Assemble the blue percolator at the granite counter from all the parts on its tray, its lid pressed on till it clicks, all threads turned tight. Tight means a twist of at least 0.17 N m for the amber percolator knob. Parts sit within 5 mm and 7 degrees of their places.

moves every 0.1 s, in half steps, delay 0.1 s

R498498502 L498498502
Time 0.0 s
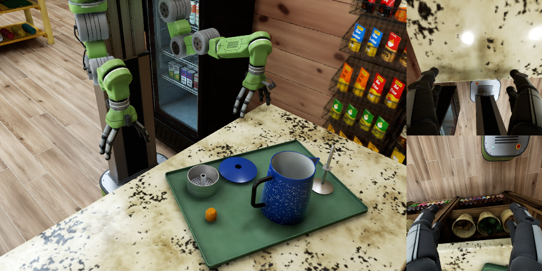C536 R441676475500600500577500564126t518426647i518574647m482574647r482426647e413641541 L553676538500600500423500436126t518574647i518426647m482426647r482574647e508633598

R498494502 L498496502
R500486502e502488498 L500486502e502488498
R500474502e502478498 L501474504e502476498
R499462504e502466498 L499462504e502466498
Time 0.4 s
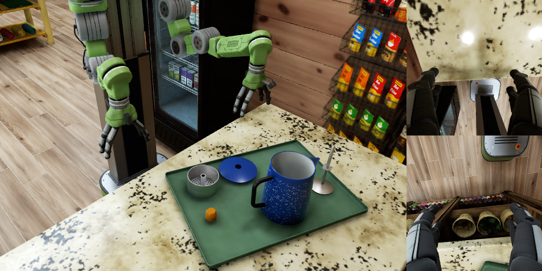C536 R441674475500600500577500564126t518426647i518574647m482574647r482426647e413640541 L553674538500600500423500436126t518574647i518426647m482426647r482574647e508632597

R499454504e502458498 L499454504e502458498
R498448502e501452496 L498446502e503450495
R498450502e501452496 L498450502e504452497
R498454502e502454498 L500454502e502454498
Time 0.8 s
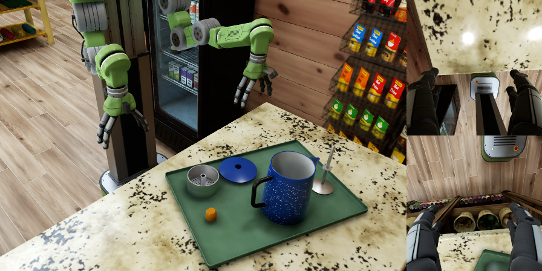C536 R441664475500600500577500564126t518426647i518574647m482574647r482426647e413630541 L553664538500600500423500436126t518574647i518426647m482426647r482574647e508623598

R500456502e502456498 L500456502e502456498
R500456502e502460498 L498456502e502458498
R498456502e502460498 L498458502e502460498
R498456502e502460498 L498458502e502460498
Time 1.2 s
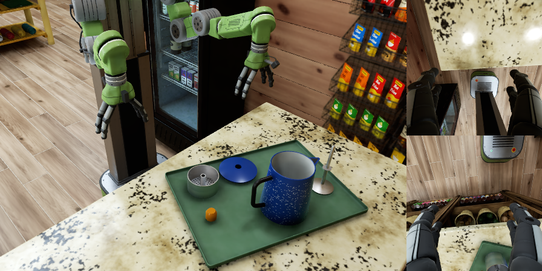C536 R441655475500600500577500564126t518426647i518574647m482574647r482426647e413621541 L553654538500600500423500436126t518574647i518426647m482426647r482574647e508613597

R498460502e502462498 L499460504e502462498
R501462504e502464498 L499462504e502462498
R501460504e502464498 L500462502e504462497
R498462502e501464496 L500462502e504464497
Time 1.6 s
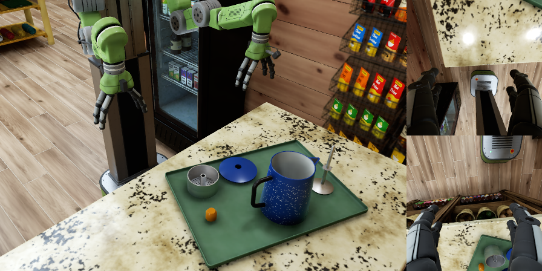C536 R441646475500600500577500564126t518426647i518574647m482574647r482426647e413612541 L553646538500600500423500436126t518574647i518426647m482426647r482574647e508604598

R498462502e501464496 L498462502e502464498
R498462502e502466498 L499464504e502464498
R498462502e502466498 L499464504e502464498
R501466504e502468498 L499466504e502466498
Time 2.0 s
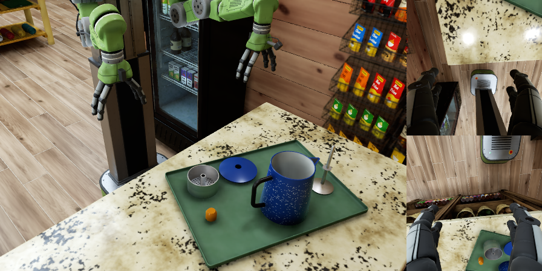C536 R441638475500600500577500564126t518426647i518574647m482574647r482426647e413604541 L553638538500600500423500436126t518574647i518426647m482426647r482574647e508596598

R501474504e502474498 L498474502e502472498
R498486502e502486498 L500486502e502484498
hold
hold
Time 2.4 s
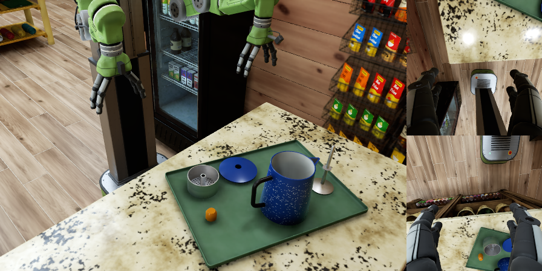C536 R440634475500600500577500564126t518426647i518574647m482574647r482426647e413598541 L553634538500600500423500436126t518574647i518426647m482426647r482574647e508590598

hold
hold
R501496504500498500500 L499496504500498500500t500499500i500501500m500501500r500499500
R503496506498488500500t500506500i500494500m500494500r500506500 L501498504498490502500t500494500i500506500m500506500r500494500
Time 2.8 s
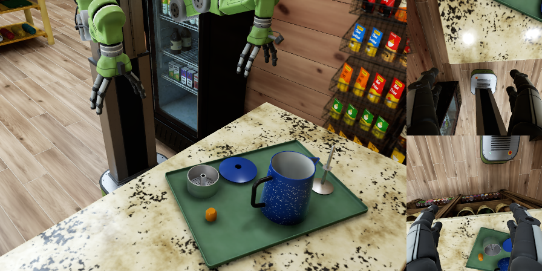C536 R441634475500600500577500564126t518426647i518574647m482574647r482426647e413598541 L553633538500600500423500436126t518574647i518426647m482426647r482574647e508590598

R505496505494476499500t500512500i500489500m500489500r500511500 L505500503497478505500t500488500i500512500m500512500r500488500
R511496507488456498500t500511500i500489500m500489500r500511500 L512502502495458507500t500489500i500512500m500512500r500488500
R517496508484436500500t500509499i500489499m500489499r500511499 L518502501493438511500t500491500i500511500m500511500r500489500
R519496507482424503500t500506500i500489500m500489500r500511500 L520504501492428515500t500494500i500511500m500511500r500489500
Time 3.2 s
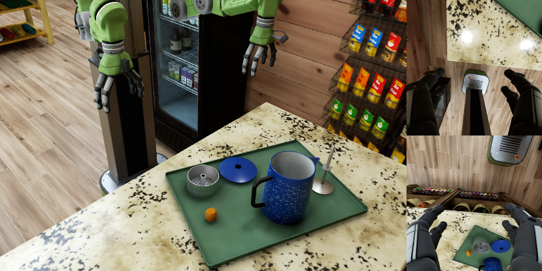C536 R443633475501600494558504582109t518438647i518562647m482562647r482437647e412600543 L555634538496600497441495419108t518562647i518438647m482438647r482562647e509591598

R521496507480420505500t500505500i500489500m500489500r500511500 L522504501492424515500t500495500i500511500m500511500r500489500
R521496509479418509500t500506500i500489500m500490500r500510500 L522504501495422519500t500495500i500510500m500510500r500490500e531514502
R520496509479418511500t500507500i500496500m500496500r500504500 L522504501497422521500t500493500i500504500m500504500r500496500e531510502
R519496507478420513500t500508500i500496500m500496500r500504500 L523502503499422522500t500492500i500504500m500504500r500496500
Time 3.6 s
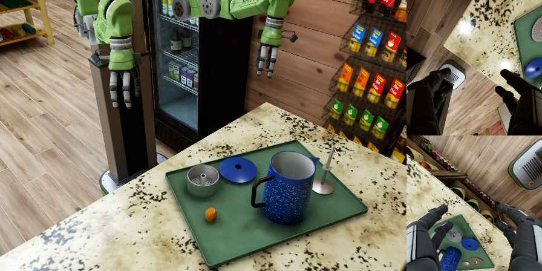C536 R447632476504598481500519598088t518445647i518550647m482550647r482450647e413605548 L560635537487598488496487401089t518555647i518450647m482450647r482550647e516595598

R519496507476420516500t500501500i500495500m500495500r500505500 L521504503501422524500t500499500i500505500m500505500r500495500
R519494507476420518500t500511500i500476498m500476498r500524498 L520504501503428524500t500489500i500524498m500524498r500476498
R519496507477422521500t500501500i500499500m500499500r500501500 L518504501503436522500t500499500i500501500m500501500r500499500
R519496507475424524500t500507500i500495500m500494500r500506500 L512502500502452516500t500493500i500505500m500505500r500495500
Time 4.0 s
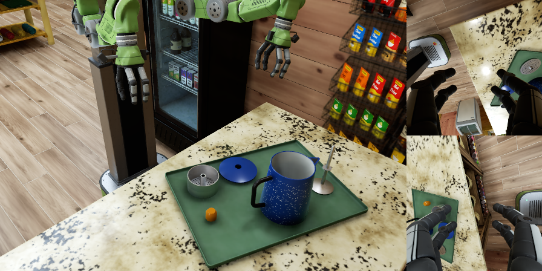C536 R452632477508594467441531575068t518453647i518537646m482538646r482462646e412610554 L565636537479596480552493415068t518547647i518463646m482463646r482537646e522599599

R519498507473424526500t500498499i500512500m500511500r500489500 L506500501502468512500t500502499i500488500m500488500r500512500
R519498507474426530500t500499500i500507500m500507500r500493500 L502498502501482508500i500493500m500493500r500507500
R517496506474428532500 L498498502501490504500t500502500
R517496506474432532500 L498498502
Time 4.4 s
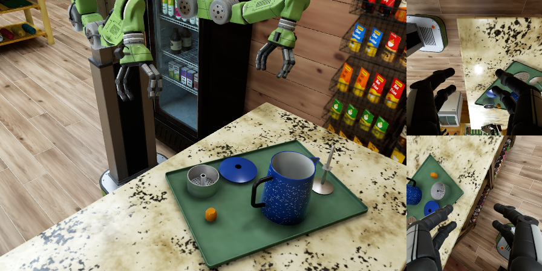C536 R457631478511588455406524523076t518453647i518545647m482545647r482455647e411614560 L567637537476594476569500428076t518547646i518455647m482455647r482545647e525601599

R517498506476440530500
R511498505481456523500
R507498503486470516500
R503498504493482509500
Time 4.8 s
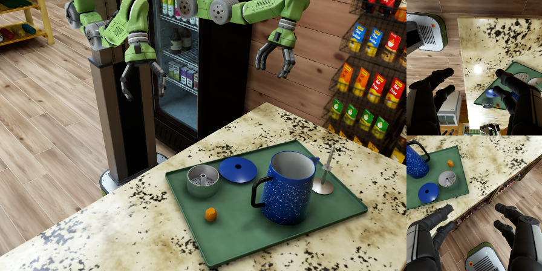C536 R461631478514583446402504482078t518453647i518546647m482547647r482453647e409616564 L567637537476594476570500429077t518547647i518454647m482454647r482546647e525601599

R500498502497490505500
R500498502498496502500
hold
hold
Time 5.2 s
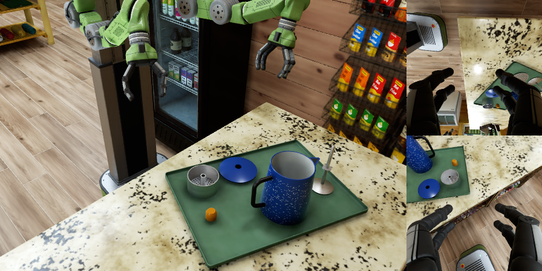C536 R461630478514582444403500475078t518453647i518546647m482547647r482453647e409617565 L567637537476594476570500429077t518547647i518454647m482454647r482546647e525601599

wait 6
R496498503 L496496503
R494498503 L495496505
hold
hold
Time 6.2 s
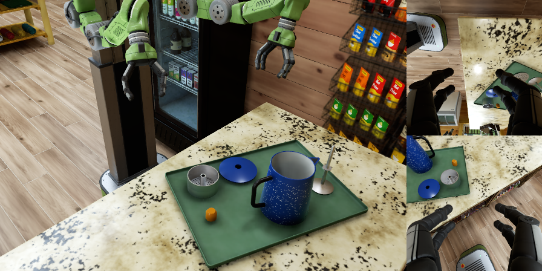C536 R461630478514582444403500475078t518453647i518546647m482547647r482453647e409617565 L566636537476594476570500429077t518547647i518454647m482454647r482546647e525601599

hold
hold
B504499501
B510497503
B518495504
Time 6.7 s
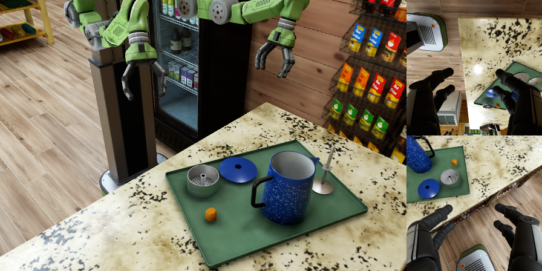C536 R461630478515582444403500475078t518453647i518546647m482547647r482453647e409617565 L567636537476594476570500429077t518547647i518454647m482454647r482546647e525601599

B525494506
B532492507
B537490509
B542489510
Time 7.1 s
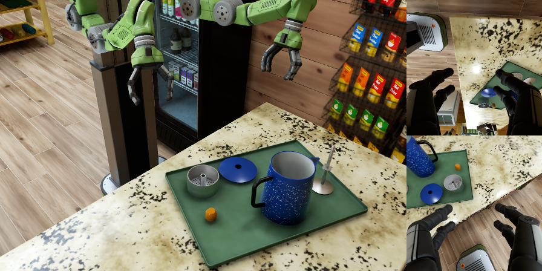C536 R468630469516582445404500473078t518453647i518546647m482547647r482453647e415617555 L573636530476594475571499430077t518547647i518454647m482454647r482546647e531601591

B545488511
B548488512
B550488512
B551487512
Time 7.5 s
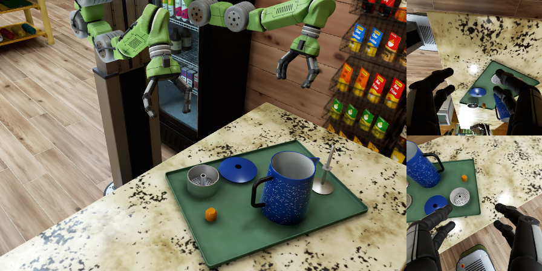C536 R482630452517582445405500470078t518453647i518546647m482547647r482453647e426617536 L585636516477594475574500432077t518547647i518454647m482454647r482546647e540601576

B551487512
B550487512
B547488512
L496498503 B543489511
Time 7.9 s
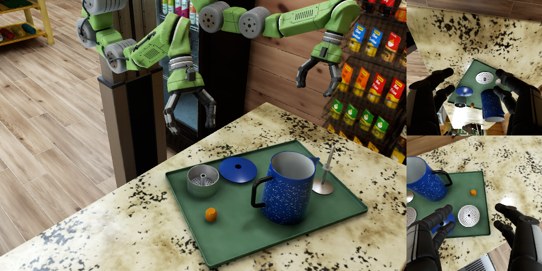C536 R499630434519582446406500466078t518453647i518546647m482547647r482453647e439617516 L599636501478594474576500435077t518547647i518454647m482454647r482546647e552601560

B539490509
B533491508
B526493507
B520495505
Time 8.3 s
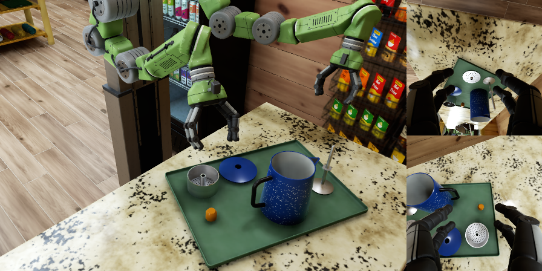C536 R513630420521582447407500464078t518453647i518546647m482547647r482453647e450617500 L611637490479594473578500438077t518547647i518454647m482454647r482546647e562601548

B513497503
B506498501
hold
hold
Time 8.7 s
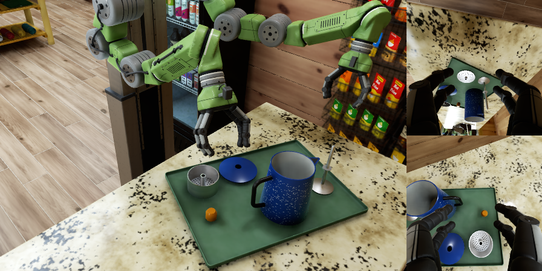C536 R517630415521582447407500463078t518453647i518546647m482547647r482453647e454617495 L615637486479594473579500438077t518547647i518454647m482454647r482546647e565601544

hold
hold
hold
hold
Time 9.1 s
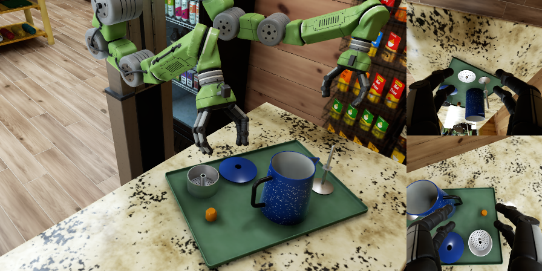C536 R517630416522582447407500463078t518453647i518546647m482547647r482453647e454617495 L614636487479594473579500438077t518547647i518454647m482454647r482546647e565601544

hold
hold
hold
R493506507500502500500t500505500i500496500m500496500r500504500
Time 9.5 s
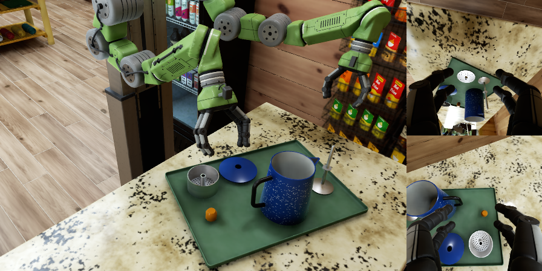C536 R517630415521582447407500463078t518453647i518546647m482547647r482453647e454617495 L615637487479594473579500438077t518547647i518454647m482454647r482546647e565601543

R490516512500506500500t500510500i500490500m500490500r500510500
R484528518500516500500t500512500i500488500m500488500r500512500
R479536523500526500500t500511500i500488500m500488500r500512500
R478542527500532500500t500512500i500488500m500488500r500512500
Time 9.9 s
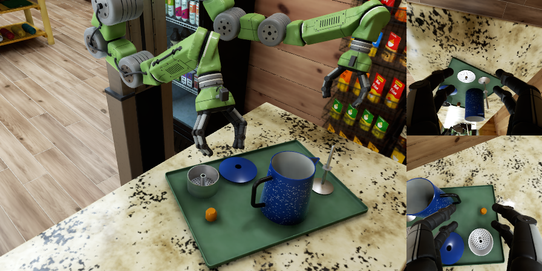C536 R515634417518582446405500468061t518461647i518539647m482539647r482461647e453619497 L614636487479594473579500438077t518547647i518454647m482454647r482546647e565601543

R478542527500534500500t500512500i500488500m500488500r500512500
R478542527500534500500t500513500i500488500m500488500r500512500
R477542525500534500500t500505498i500493498m500493498r500507498
R477544525500534500500t500516494i500477492m500477492r500523492
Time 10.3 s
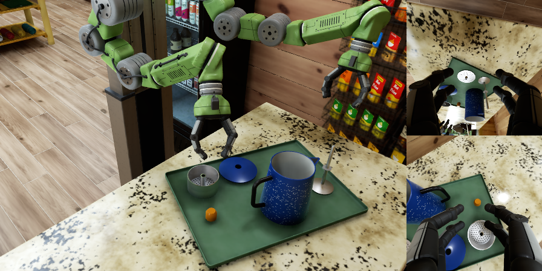C536 R510643423505582443400500492033t518476647i518525647m482526647r482474647e450622501 L614636487479594473579500438077t518547647i518454647m482454647r482546647e565601543

R479544523500532500500t500502500i500497500m500497500r500503500
R481544523500532500500t500509498i500488497m500488497r500512497
R483542521500530500500t500495503i500508504m500508504r500492504
R486536516500518500500t500496502
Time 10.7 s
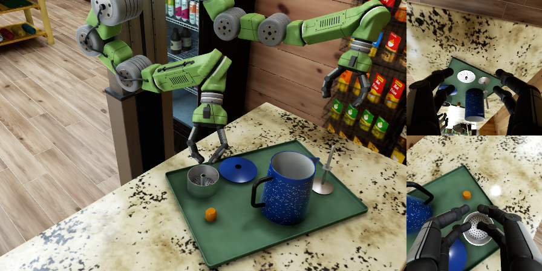C536 R506653428490582443402501518013t518484645i518514644m482514644r482486644e449625503 L614636487479594473579500438077t518547647i518454647m482454647r482546647e565601543

R490526512502506500500
R493518507m500503501r500497501
R494510503i500501500
R496504503500500500500
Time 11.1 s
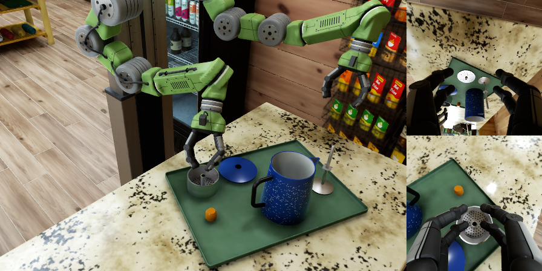C536 R504659430485582445403500526022t518481647i518519647m482519647r482481647e448627503 L614636487479594473579500438077t518547647i518454647m482454647r482546647e565601543

hold
hold
hold
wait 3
R498506500
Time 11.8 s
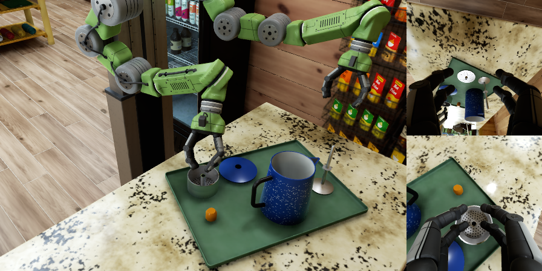C536 R503660431485582445403500526023t518481647i518519647m482519647r482481647e448627504 L614636487479594473579500438077t518547647i518454647m482454647r482546647e565601543

R498516500e502496500
R498526500
R498532500
R498528500500500500500
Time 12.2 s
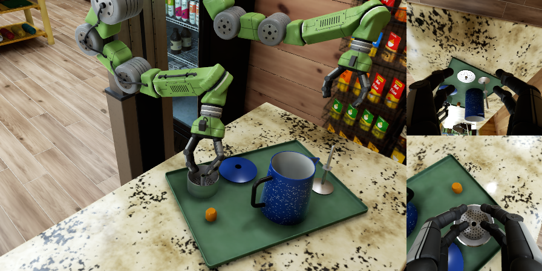C536 R503664430485582445403500526023t518481647i518519647m482519647r482481647e447627504 L614636487479594473579500438077t518547647i518454647m482454647r482546647e565601543

R498520500t500503500i500497500m500497500r500503500
R498514500t500506500i500495500m500495500r500505500
R498506500m500495500r500505500
R498502500t500506500i500495500m500495500r500505500
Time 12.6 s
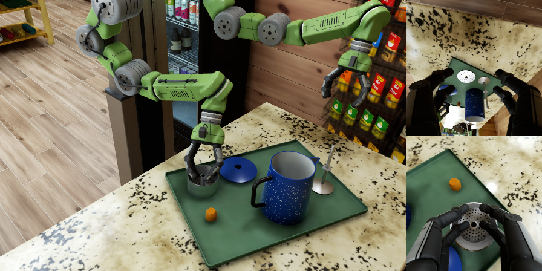C536 R503669430485582445403500526016t518484647i518516647m482516647r482483647e447629504 L614636487479594473579500438077t518547647i518454647m482454647r482546647e565601544

Rt500506500i500495500m500495500r500500499
Rt500506500i500495500m500499500r500500499
Rt500506500i500495500
Rt500505500i500495500m500500499
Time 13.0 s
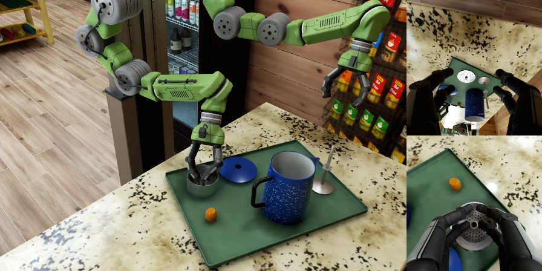C536 R503669430485582445403500526003t518492647i518511647m482514647r482484646e447629504 L614636487479594473579500438077t518547647i518454647m482454647r482546647e565601544

Ri500495500r500499500
Rt500501499i500499499m500498499r500501500
Rt500505497i500493496m500491497r500507498
Rt500506497i500492496m500490497r500508498
Rt500505498i500493497m500492497r500507498
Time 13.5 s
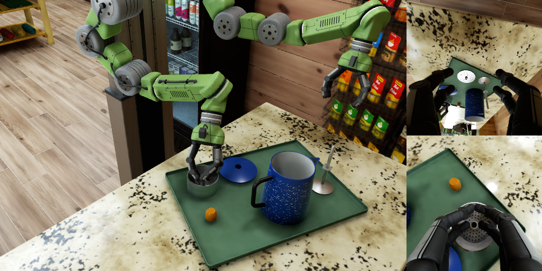C536 R503669430485582445403500526000t518495646i518508646m482514646r482484646e447629504 L614636487479594473579500438077t518547647i518454647m482454647r482546647e565601543

Rt500503499i500496499m500495499r500504499
R498490502
R500478502
R502454502500498500500i500496498m500495498
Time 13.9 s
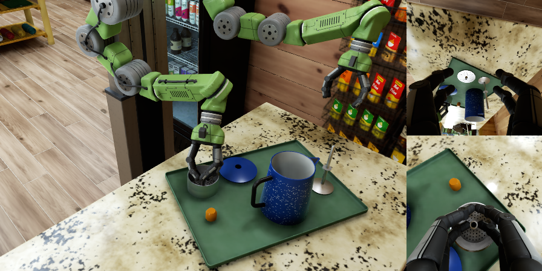C536 R503668430485582445403500526000t518495646i518508646m482513647r482484646e447629504 L614636487479594473579500438077t518547647i518454647m482454647r482546647e565601544

R506428501500494500500t500502499
R518410501500488500500e521474489
R531402502500486500500e538484480 Le502496498
R547402501500484500500
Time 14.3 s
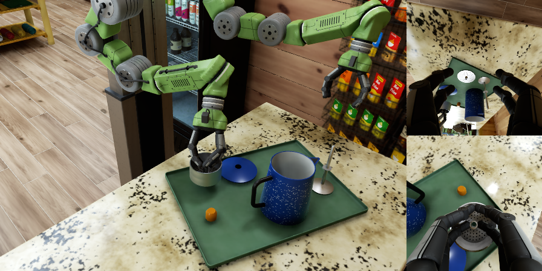C536 R506654430488582444402500521000t518495646i518508646m482513647r482484647e449625503 L614636487479594473579500438077t518547647i518454647m482454647r482546647e565601544

R561410501500484500500
R573422502500484500500
R585432502500482500500
R587446504500482500500
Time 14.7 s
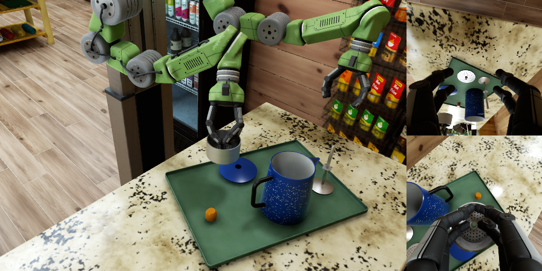C536 R519635431495582443400500509000t518495646i518508646m482513647r482484647e460617498 L614636487479594473579500438077t518547647i518454647m482454647r482546647e565600544

R581458503500486500500
R565472503500488498500
R545484502500492498500
R524492501500494498500
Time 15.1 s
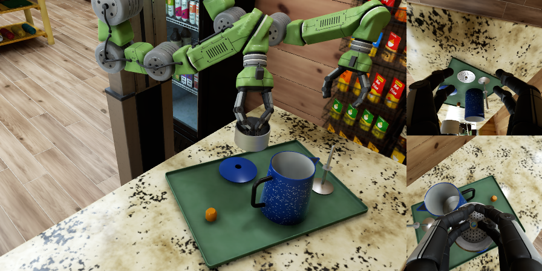C536 R538626431500582443400499498000t518495646i518508646m482513647r482484647e474610494 L615637487479594473579500438077t518547647i518454647m482454647r482546647e565601544

R512496500
R504498501
hold
hold
